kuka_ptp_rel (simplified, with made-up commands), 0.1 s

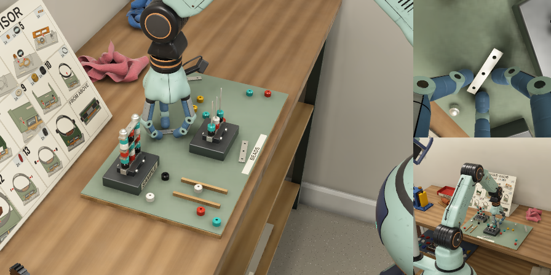R joints -2 37 96 -1 40 -119, 514 16 26, -1 0 -100, -52 85 0, 26, tips 0 -20 146, 18 11 146, -18 11 146. Torso joints 289. Base. Camera 112 955 815, 25 -74 -62, -94 -35 4

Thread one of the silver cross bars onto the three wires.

GRIP(17.7)
